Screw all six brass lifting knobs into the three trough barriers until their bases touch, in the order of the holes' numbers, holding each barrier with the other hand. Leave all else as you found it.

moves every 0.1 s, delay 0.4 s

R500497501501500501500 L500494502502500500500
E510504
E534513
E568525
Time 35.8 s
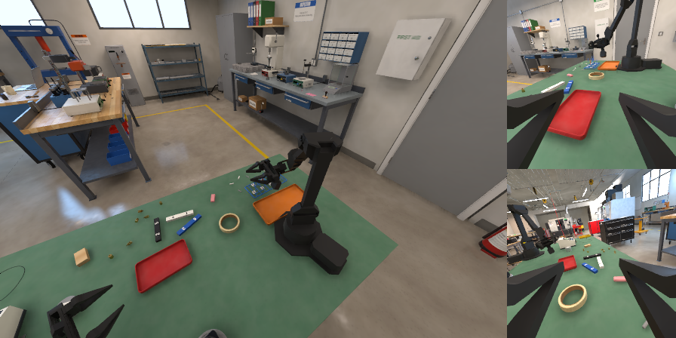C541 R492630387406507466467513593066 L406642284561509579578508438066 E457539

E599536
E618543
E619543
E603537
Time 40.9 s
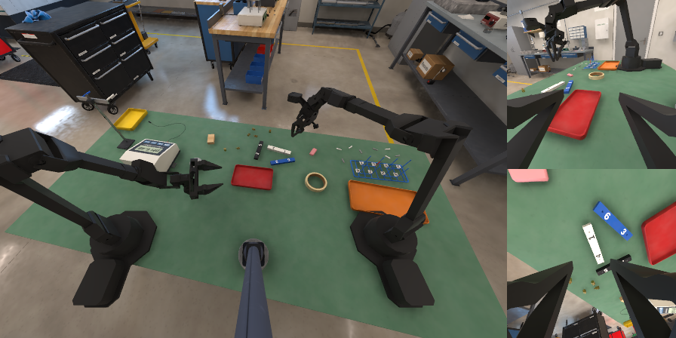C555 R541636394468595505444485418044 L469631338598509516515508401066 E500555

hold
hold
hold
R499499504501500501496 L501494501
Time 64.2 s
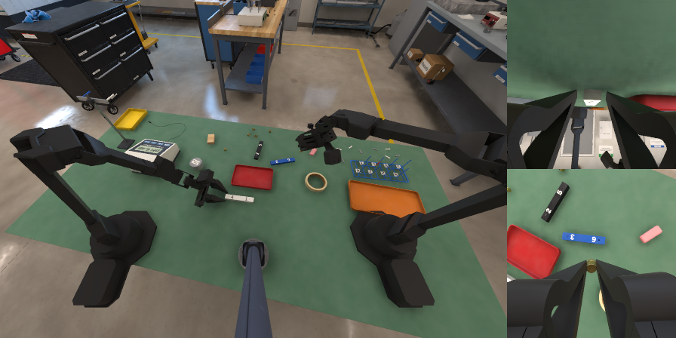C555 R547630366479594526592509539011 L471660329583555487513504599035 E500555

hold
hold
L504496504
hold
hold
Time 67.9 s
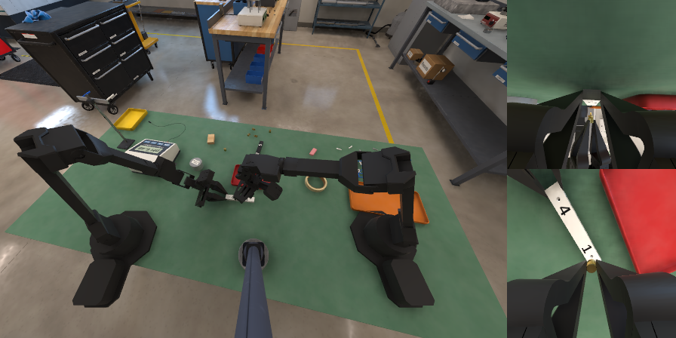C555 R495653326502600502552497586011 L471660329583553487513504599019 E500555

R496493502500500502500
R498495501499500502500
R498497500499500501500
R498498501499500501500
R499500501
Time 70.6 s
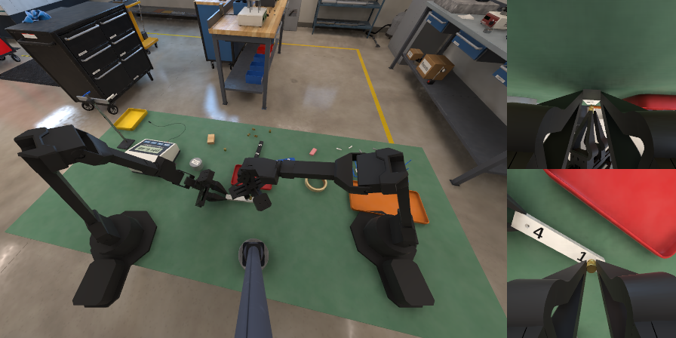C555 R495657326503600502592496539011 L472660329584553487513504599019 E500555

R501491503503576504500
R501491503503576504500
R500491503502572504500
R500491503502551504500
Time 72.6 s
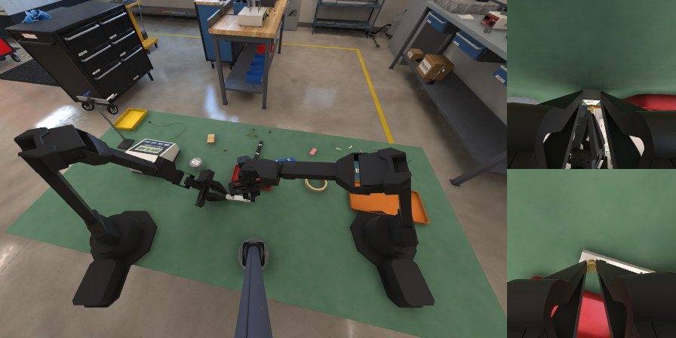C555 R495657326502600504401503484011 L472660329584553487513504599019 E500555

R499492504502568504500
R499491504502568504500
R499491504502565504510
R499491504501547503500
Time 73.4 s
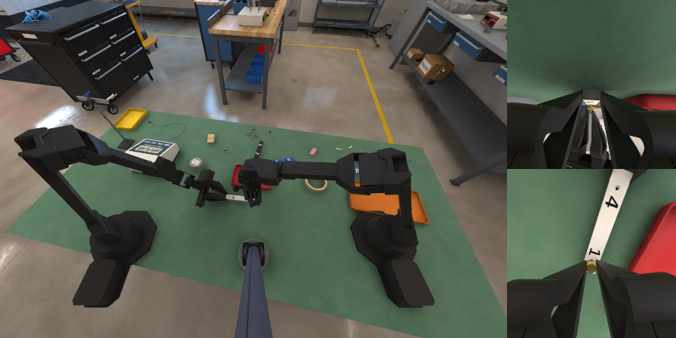C555 R495657326503600504483497598013 L472660329584553487513504599019 E500555

R498491503500452500500
R498491503500434499500
R498492503499426499500
R498492503499424499500
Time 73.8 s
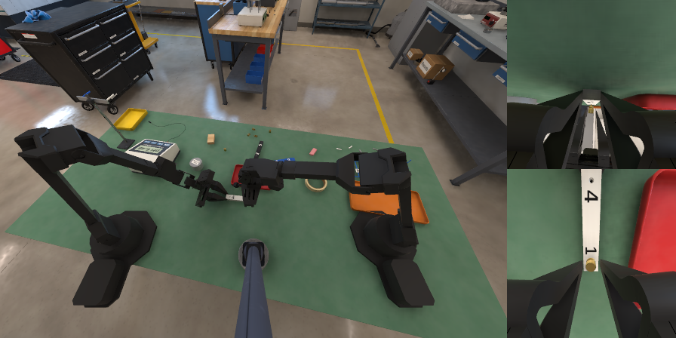C555 R495657326503600504504496600021 L472660329584553487513504599019 E500555

R498492502499424499500
R498492503499424499500
R499493503499423499500
R499493503499423498500
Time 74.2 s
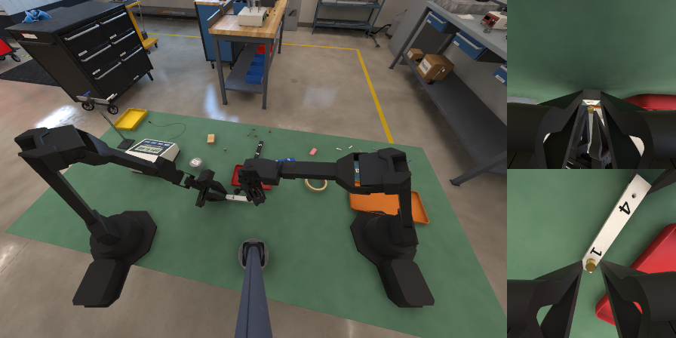C555 R495657327503600504443498582021 L472660329584553487513504599019 E500555

R499493503500423498500
R499493503500424498500
R498493503499423499500
R498493502499423499500
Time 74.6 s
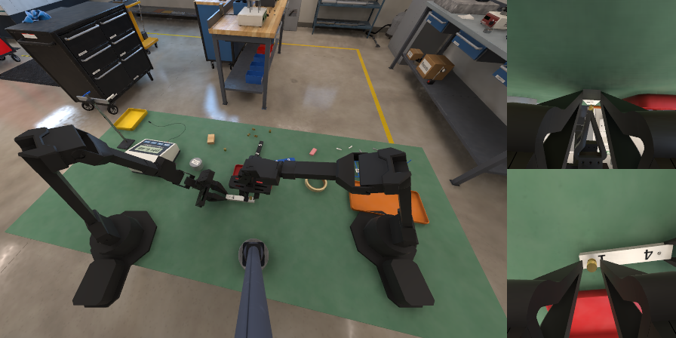C555 R495657326503600504400502507021 L472660329584553487513504599019 E500555

R498493502499423498500
R499493502499424498500
R499492502499424498500
R498492502499423499500
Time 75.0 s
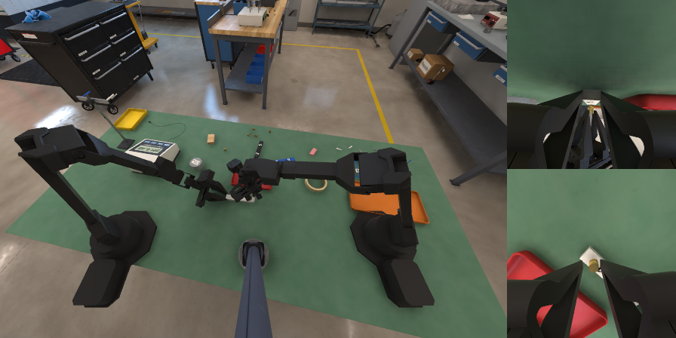C555 R495657327503600504433505426021 L472660329584553487513504599019 E500555

R498492502499423499500
R498492502499423499500
R498492502499423499500
R498492502499424499500
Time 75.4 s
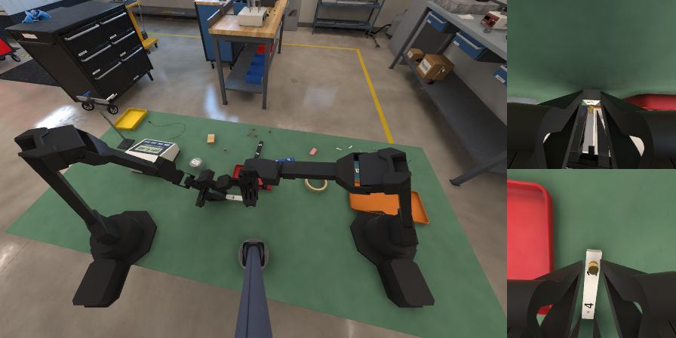C555 R495658327503600504515504401021 L472660329584553487513504599019 E500555

R499492502499424499500
R499491502499424499500
R498491502499424499500
R498490502499423499500
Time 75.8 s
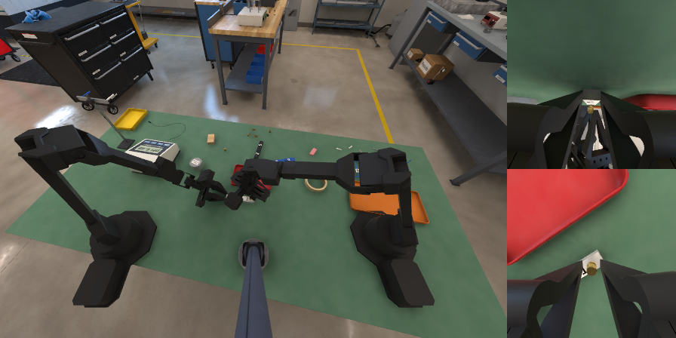C555 R495658327503600504587500451021 L472660329584553487513504599019 E500555

R498490502499427499500
R498490502500448500500
hold
hold
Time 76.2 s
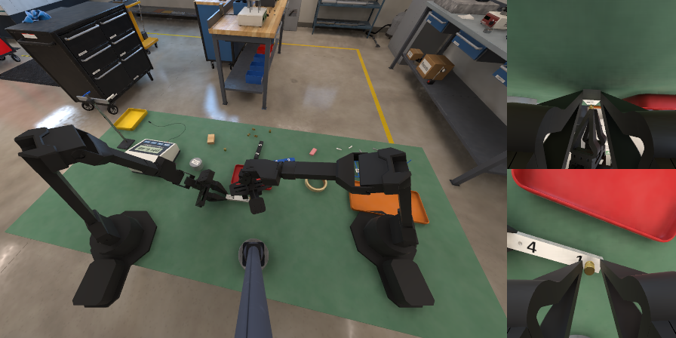C555 R495658327503600504593496537021 L472660329584553487513504599019 E500555

hold
R497490502501499502479
hold
hold
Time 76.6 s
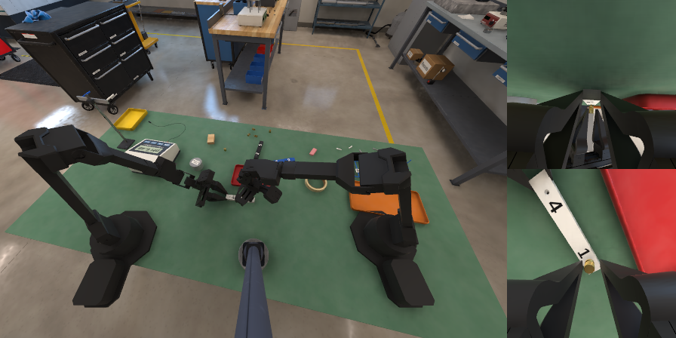C555 R495658327503600504551495586021 L472660329584553487513504599019 E500555

R498490504
R498490504501513503500
R497490504501537504500
R497490504502560505500
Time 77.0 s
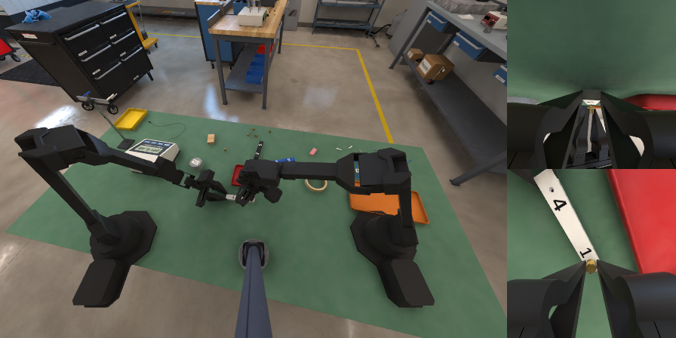C555 R495658326503600504549495587011 L472660329584553487513504599019 E500555

R497490504502572505500
R497490504503576505500
R498490504503577505500
R498490505503578505500
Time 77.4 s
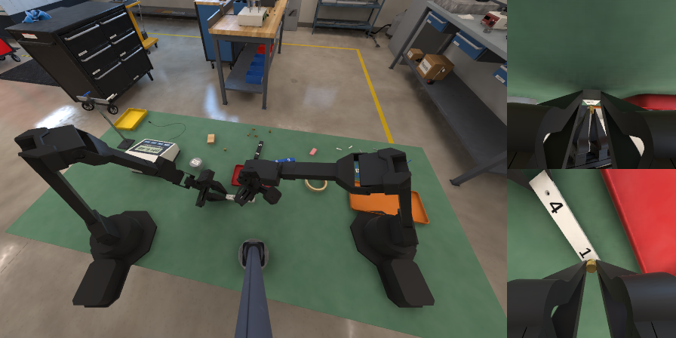C555 R495658326503600504560495580011 L472660329584553487513504599019 E500555

R498490505503577505500
R498490505502577505500
R498490505502577505500 L500499502
R498490505502578504500
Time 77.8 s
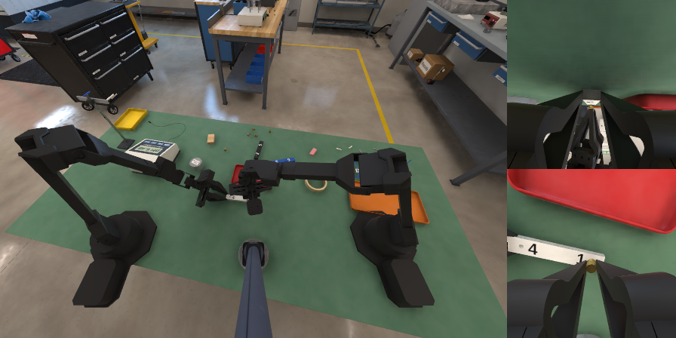C555 R495658326502600503600497507011 L472660329584553487513504599019 E500555

R499490505502578504500
R499491505502578504500
R499491505502577504500
R499491505502578504500
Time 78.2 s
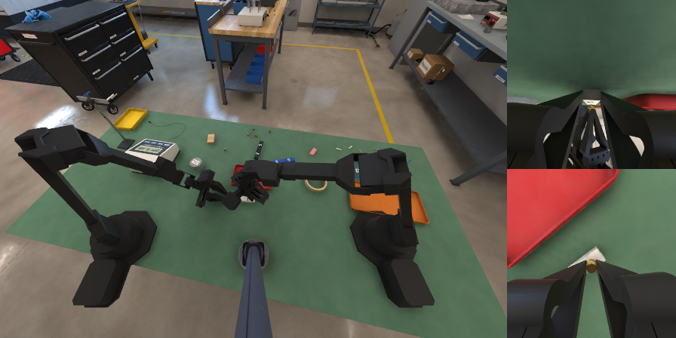C555 R495658326502600504568501427011 L472660329584553487513504599019 E500555

R499491505502578504500
R499491506502578504500
R499491505502577505500
R499491505502577505500
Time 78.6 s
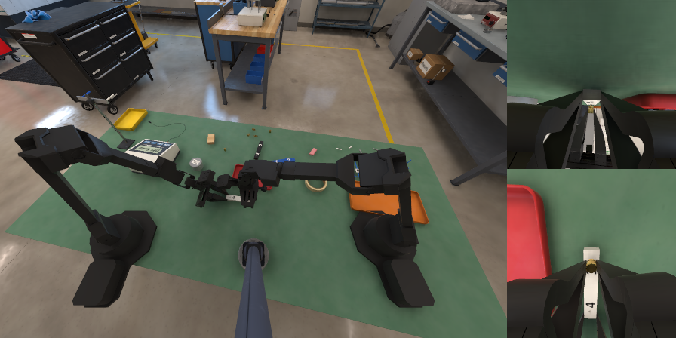C555 R495658326502600504486504401011 L472660329584553486514504599019 E500555

R498491505502578505500
R498491504502578505500
R498491503502578505500
R497491503502578505500
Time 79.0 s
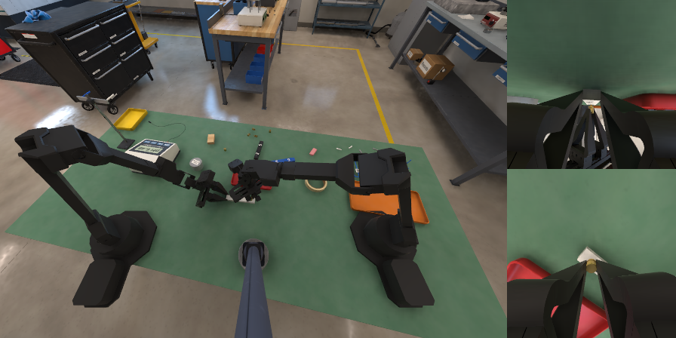C555 R495658326503600504414504450011 L472660329584553486514504599019 E500555

R497491503503577505500
R497491503503577505500
R497491503503577506500
R497491503502564505510
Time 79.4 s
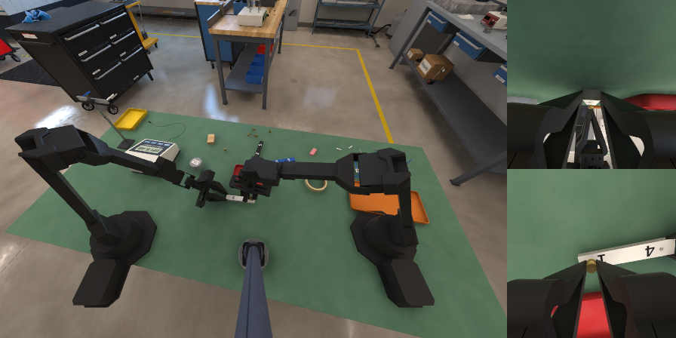C555 R495658326503600504407501536011 L472660329584553486514504599019 E500555

R497491503502540504500
hold
R497490503501506503500
R497490503501489502500 L500499502501500500500
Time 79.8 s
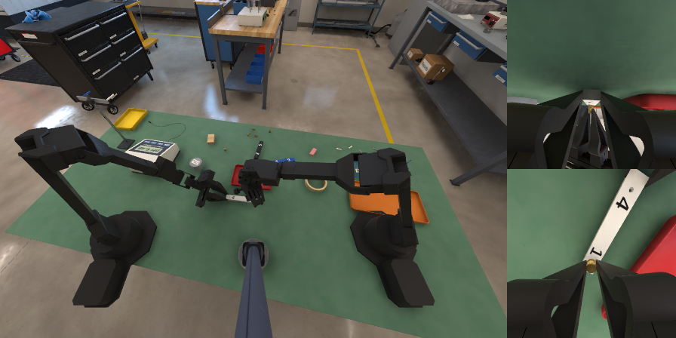C555 R495658326503600504470498595011 L472660329584553487513504599019 E500555

R497490503500464501500
R497490503500441500500
R497490503499429499500
R497490503499425499500
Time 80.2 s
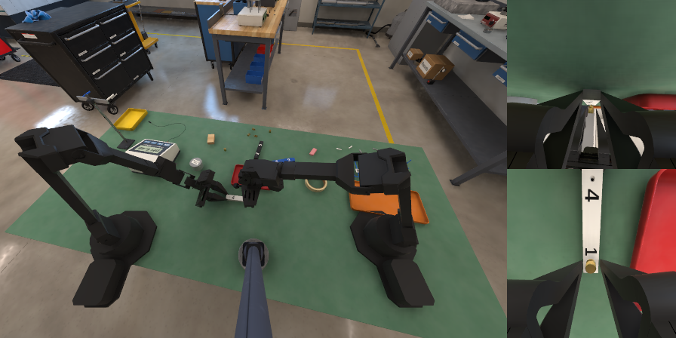C555 R495658326503600504504496600021 L472660329584553487513504599019 E500555

R497490503499424499500
R496490503499423499500
R496490502499423499500
R496490502499424500500
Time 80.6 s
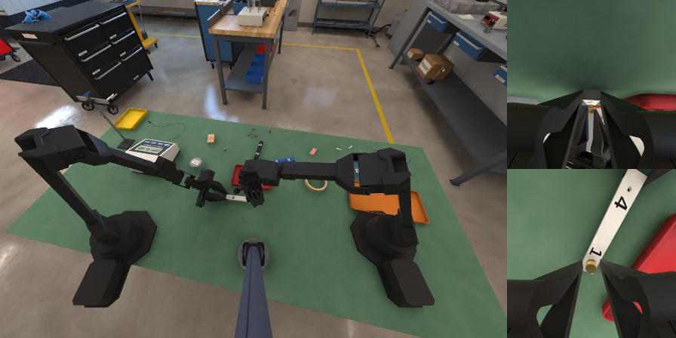C555 R495658326503600504452498588021 L472660329584553487513504599019 E500555

R496490503499424500500
R496490503499423500500
R497490503499423499500
R497491503499423499500
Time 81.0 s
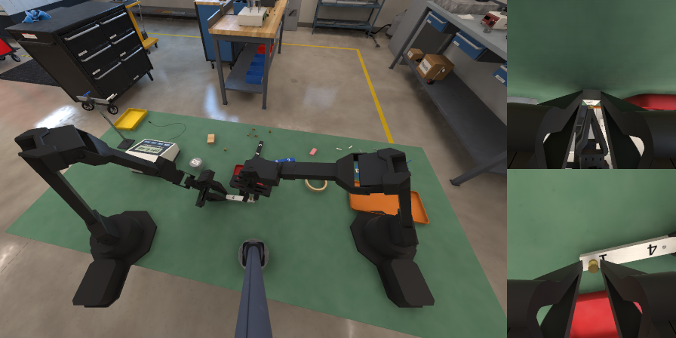C555 R496658326504600504402503517021 L472660329584553487513504599019 E500555

R497491503499423499500
R496491503499424499500
R496491503499424499500
R496491503499424499500
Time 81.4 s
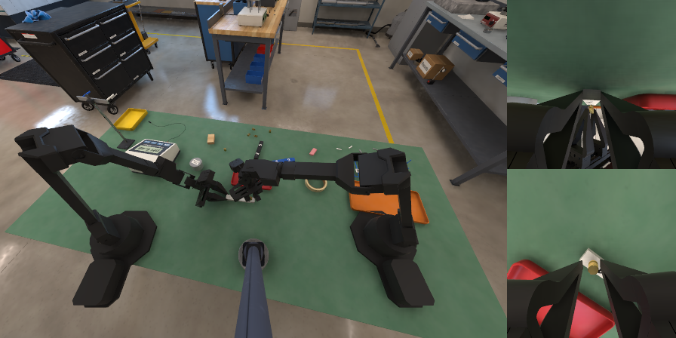C555 R495658326503600504425505434021 L472660329584553487513504599019 E500555

R496491503499423500500
R496491503499423500500
R496491503499424500500
R497491503499424499500
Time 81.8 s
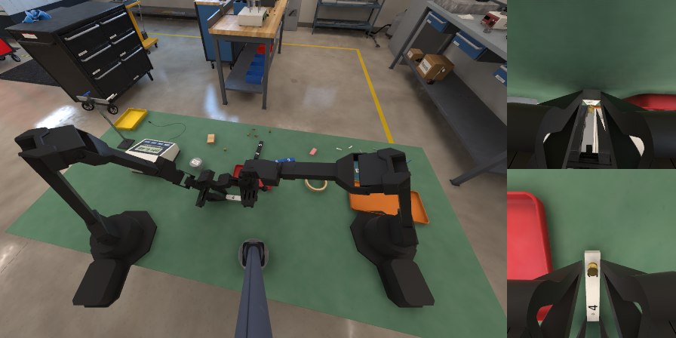C555 R495658326503600504505504400021 L472660329584553487513504599019 E500555

R497491503499423499500
R497491503499423499500
R497491503499424499500
R497491503499424499500
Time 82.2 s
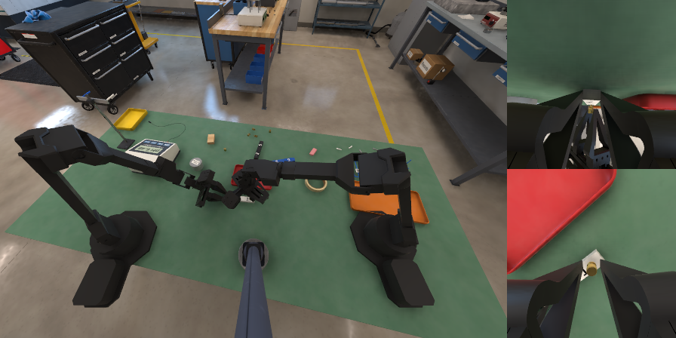C555 R495658326503600504581500441021 L472660329584553487514504599019 E500555

R497491503499424499500
R497491503499437500500
R497491503500461501500
hold
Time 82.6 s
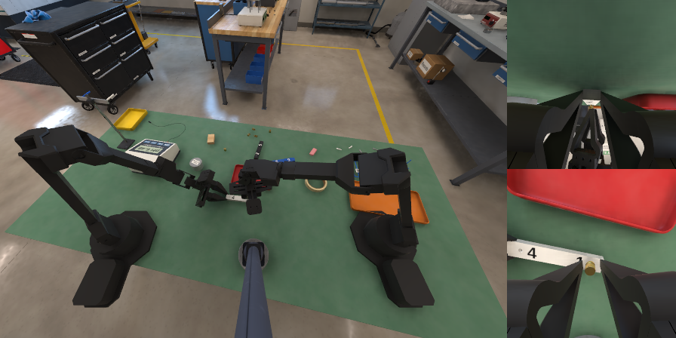C555 R495658326503600504596496527021 L472660329584553487514504599019 E500555

hold
hold
R498491503501499502479
hold
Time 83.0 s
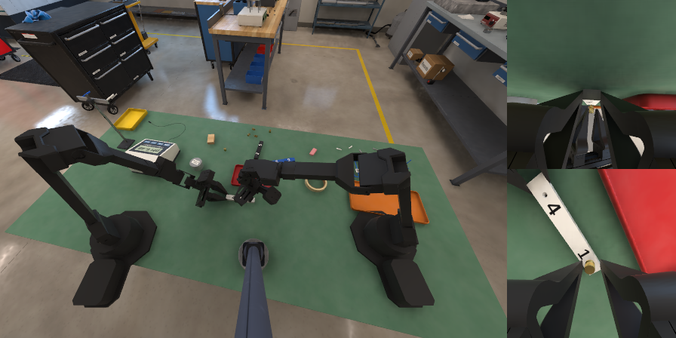C555 R495658326503600504552495585021 L472660329584553487514504599019 E500555

hold
hold
hold
hold
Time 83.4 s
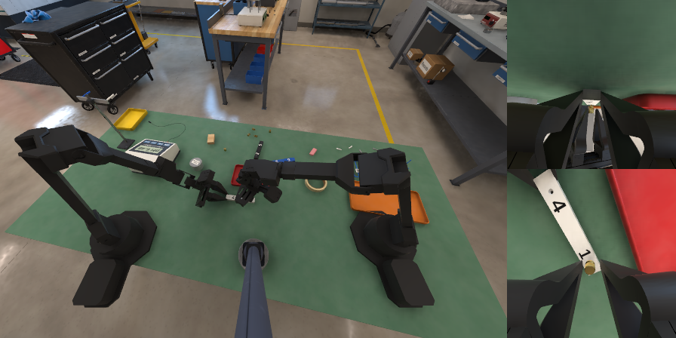C555 R495658326503600504549495587019 L472660329584553487514504599019 E500555

R498491504501513503500
R498491504501537504500
R498491504502560504500
R498491504502572505500
R498491504502577505500
